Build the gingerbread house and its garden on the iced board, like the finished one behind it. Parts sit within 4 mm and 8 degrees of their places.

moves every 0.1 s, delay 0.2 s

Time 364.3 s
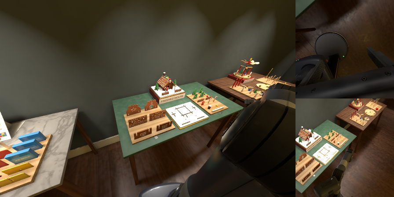C536 R610604317500600500599500510110e544532268

hold
R500497500
R500491500e500491500
R500483500e500482500
R500477500e500478500
R500474500e499479500
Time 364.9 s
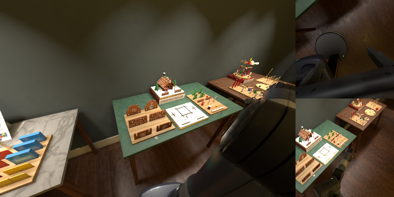C536 R610604317500600500599500510110e544533268

R500476500e499480500
R500480500e500480500
R500481500e500480500
R500482500e500480500
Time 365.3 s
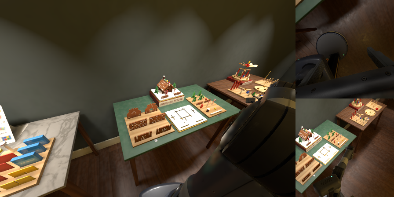C536 R610602317500600500599500510110e544533268

R500486500e501480500
R500493500e501487500
hold
R499500500
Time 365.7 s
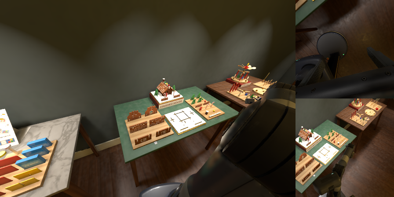C536 R610604317500600500599500510110e544533268

hold
hold
hold
B502497501
B506491504
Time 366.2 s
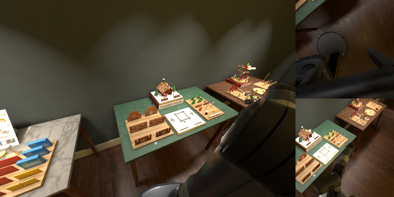C536 R610604317500600500599500510110e544532268

B511483507
B515476510
B519470512
B523464515
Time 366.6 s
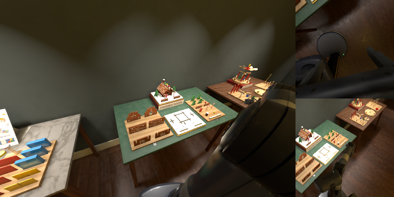C536 R610604317500600500599500510110e543532267

B527459517
B530454519
R501500501 B533450521
B535447523
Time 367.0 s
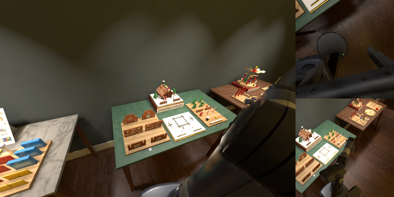C536 R610604317500600500599500510110e542532266

B537445524
B538444524
B539442524
B538442524
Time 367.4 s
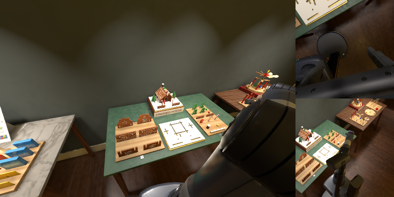C536 R610604317500600500599500510110e541532266

B537444524
B536445523
B534448522
B532452520
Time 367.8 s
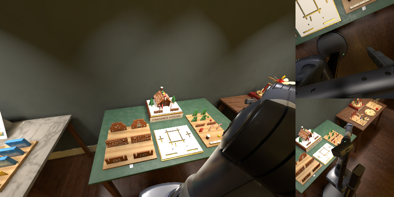C536 R610604317500600500599500510110e541532266

B529457518
B525461516
B521467514
B518472512
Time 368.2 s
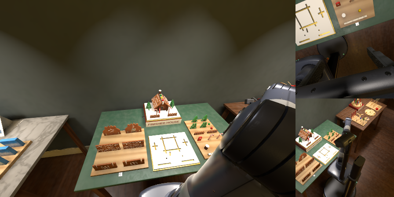C536 R610604317500600500599500510110e542532266

B514479509
B509486506
B504493503
hold
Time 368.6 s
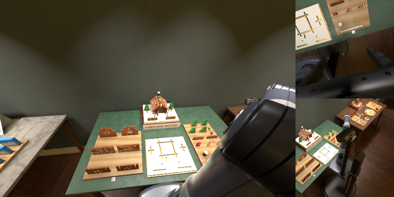C536 R610604317500600500599500510110e543532267

hold
hold
hold
R500500501500501500460
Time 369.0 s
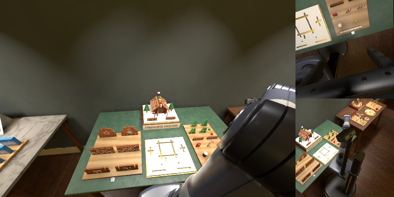C536 R610604317500600500599500510110e544532268

R499500503500505500460
R498501507499510500460
R497509513498517500460
R496518518498523500460
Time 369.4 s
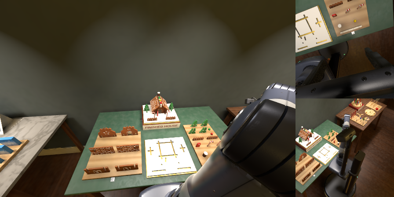C536 R610604318500600500600500505095e544532268

R495524521498526500460
R494527521498527500460
R494529522498528501460
R494530523499528501467
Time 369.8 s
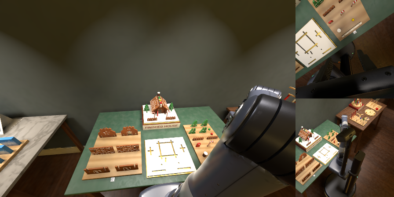C536 R608613326499600497595500470059e548533273

R495530523499528501500
R494530522499529501500
R494531523499529502500
R494532523499528502500
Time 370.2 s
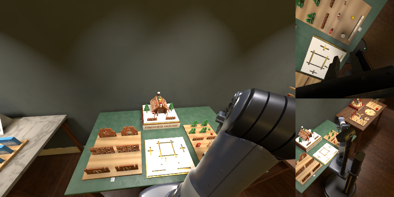C536 R605626336496600495574500433023e555535281

R494537523499528502500
R494543522499528502500
R495550520500526501500
R495554518500522501500
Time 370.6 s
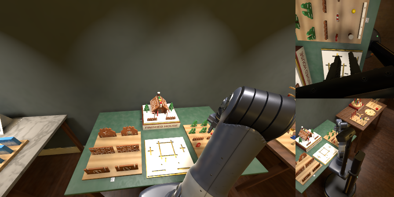C536 R603642347490599496539500408021e562540292

R496552512500515501500
R498549507501509500500
R499536502501504500500
R499524500
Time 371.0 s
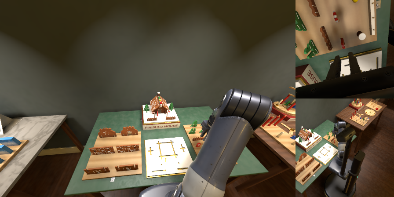C536 R601665353488599498511499401021e570549305

R499511499
hold
R500499499
hold
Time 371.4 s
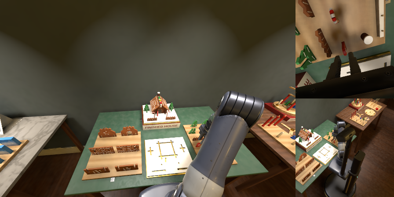C536 R601674354488599499508500400021e574554310

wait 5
R499499499
hold
hold
hold
R500510499500501500500
R500521499
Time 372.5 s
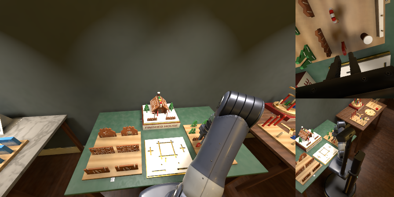C536 R601674354488599499509500400021e574554310

R499524500
R499520500501500500485
R499512499
R500504499
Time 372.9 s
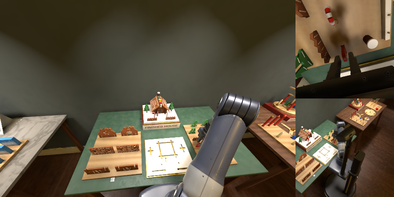C536 R601683354488599499508500400021e577558314

hold
R500498500
R500489499
R497479498500498499500
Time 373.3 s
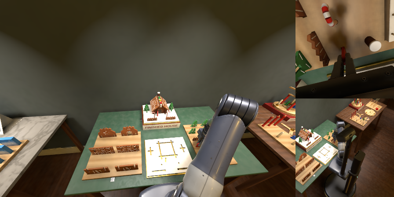C536 R601685354488599499508500400007e578559315

R484473493500491499500
R469472488500483498500
R457479483501476497500
R450487480501472496500
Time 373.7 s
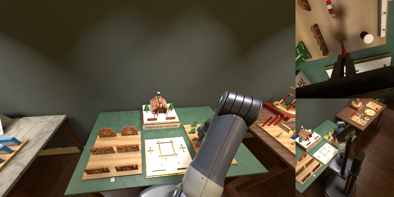C536 R596676352489599498517500401007e573554311

R447493479501471496500
R448497479502471497500
R448499479503470498500
R447500480503471498500
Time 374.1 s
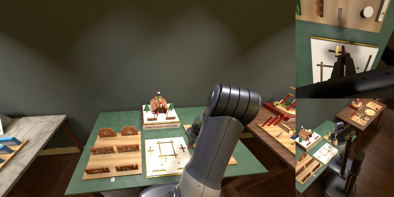C536 R574671343496600497556500417007e559544304

R447500481503471498500
R447502481503471498500
R450505481503472499500
R456508483503476500500
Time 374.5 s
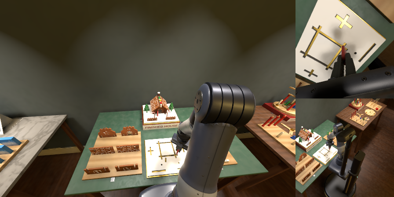C536 R551671334501600501587500450007e546538297

R469511489502483500500
R483513494501491500500
R493509498500496501500
R498503500500499501500
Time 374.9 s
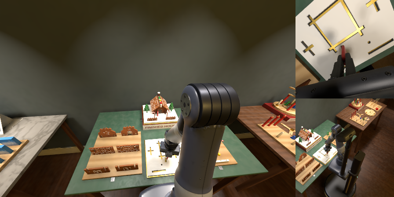C536 R535675328502600506598499480007e537538296

hold
R501500500
hold
hold
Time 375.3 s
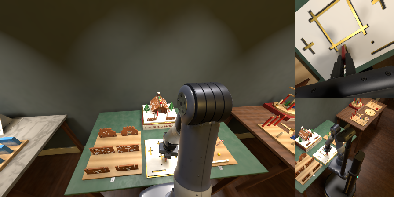C536 R534677328501600506598500482007e535539298

hold
hold
hold
R501500500
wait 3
R501502498
R501505497
R501509497
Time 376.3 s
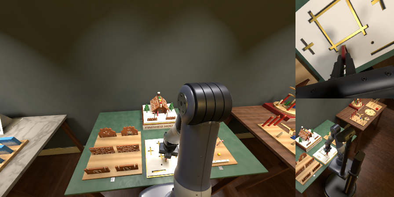C536 R534677328501600506598500482007e536539299

R501510498
R500507498
R500503498499500500500
R501503501493500501500
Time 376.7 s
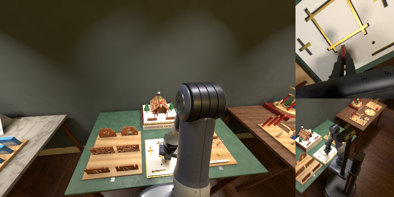C536 R534680327501600506598500482007e535541303

R502504504488500503500
R501506505488500503500
R501506503492500502500
R501503502
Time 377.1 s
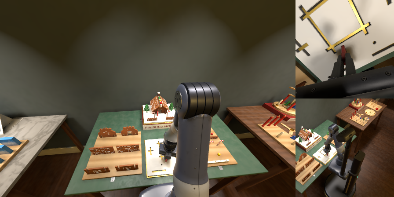C536 R535682328499600496598500482007e536543307

R500501501499500500500
hold
R500500500
hold
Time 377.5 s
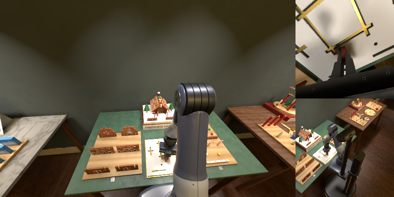C536 R535684329497599488598500482007e537546312

hold
R501500500500500500513
R501498500
R500489500
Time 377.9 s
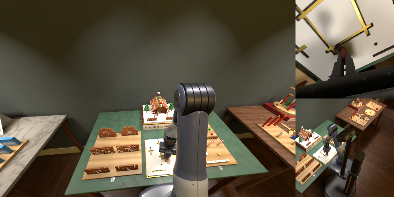C536 R534684329498599488598500482008e537545311

R501479500
R503469500500501500500
R509464502500504500500
R527471508501512500500
